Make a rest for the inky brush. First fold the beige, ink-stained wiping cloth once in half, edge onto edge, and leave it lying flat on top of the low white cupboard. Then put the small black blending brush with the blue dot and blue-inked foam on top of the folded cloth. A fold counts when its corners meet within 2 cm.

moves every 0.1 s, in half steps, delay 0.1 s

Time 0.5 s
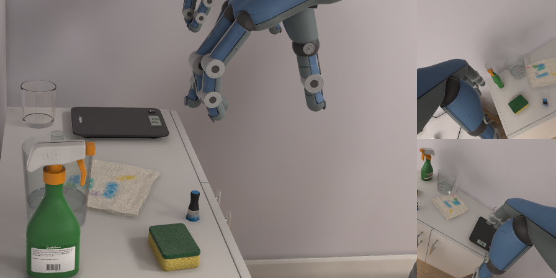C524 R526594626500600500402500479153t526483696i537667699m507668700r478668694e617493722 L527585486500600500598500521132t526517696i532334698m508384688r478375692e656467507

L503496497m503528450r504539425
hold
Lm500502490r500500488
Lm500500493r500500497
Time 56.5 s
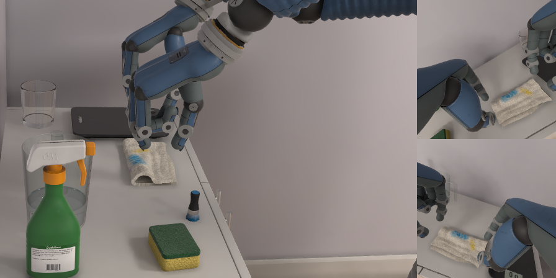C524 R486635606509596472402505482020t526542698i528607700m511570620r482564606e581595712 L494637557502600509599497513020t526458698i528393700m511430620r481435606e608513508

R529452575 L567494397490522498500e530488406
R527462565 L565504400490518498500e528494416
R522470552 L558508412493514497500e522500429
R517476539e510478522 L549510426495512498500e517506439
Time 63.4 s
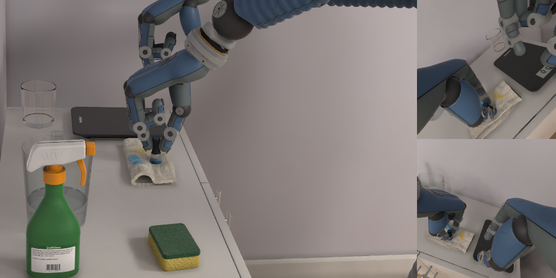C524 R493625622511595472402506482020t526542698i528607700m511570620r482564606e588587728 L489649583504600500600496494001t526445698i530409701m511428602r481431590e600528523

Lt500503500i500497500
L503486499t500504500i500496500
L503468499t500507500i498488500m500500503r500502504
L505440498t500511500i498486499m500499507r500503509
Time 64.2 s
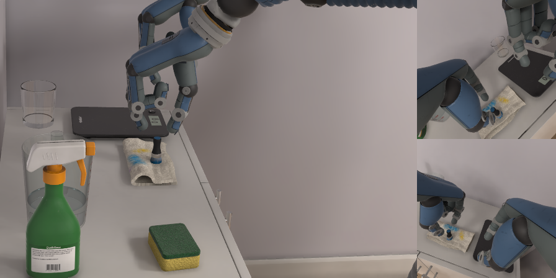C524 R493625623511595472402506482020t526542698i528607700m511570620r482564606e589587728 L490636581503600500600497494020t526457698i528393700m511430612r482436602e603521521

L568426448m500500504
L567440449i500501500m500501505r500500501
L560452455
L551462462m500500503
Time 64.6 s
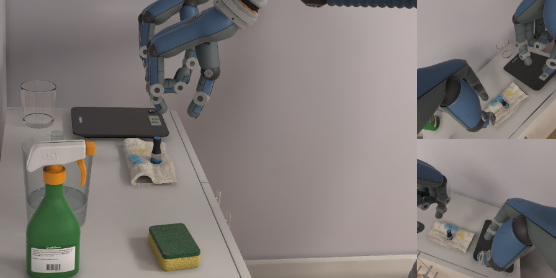C524 R493625622511595472402506482020t526542698i528607700m511570620r482564606e589587728 L502623572502600500600498494020t526457698i528392700m511430618r481436606e613504511

L540470470
L529478480
hold
L509494495
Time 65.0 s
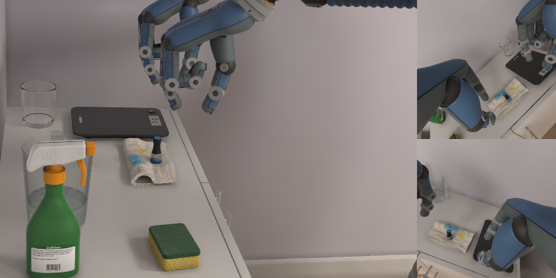C524 R493625623511595472402506482020t526542698i528607700m511570620r482564606e589587728 L506620569502600500600498494020t526457698i528393700m511430620r481436606e617499508

hold
hold
hold
hold
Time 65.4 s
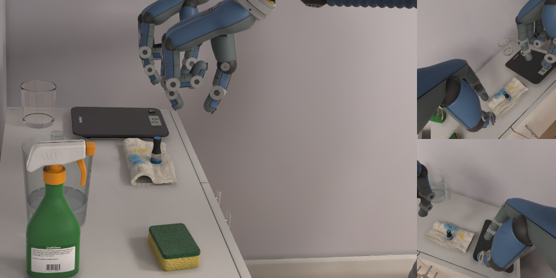C524 R493625622511595472402506482020t526542698i528607700m511570620r482564606e588587728 L507619568503600500600497494020t526457698i528393700m511430620r481436606e617499507

hold
hold
hold
hold
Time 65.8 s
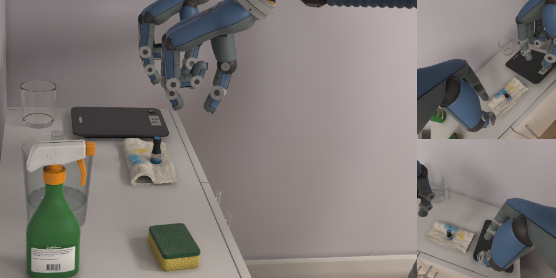C524 R493625622511595472402506482020t526542698i528607700m511570620r482564606e588587728 L507619568504600500600496494020t526457698i528393700m511430620r481436606e617499507

hold
hold
hold
hold
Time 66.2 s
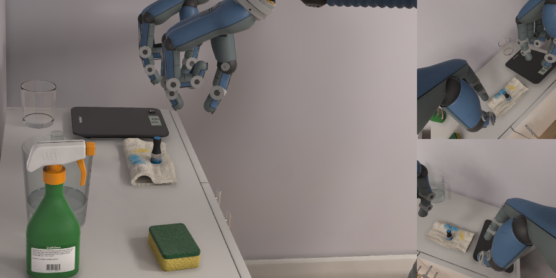C524 R493625622511595472402506482020t526542698i528607700m511570620r482564606e588587728 L507619568504600500600496494020t526457698i528393700m511430620r481436606e617499507

done
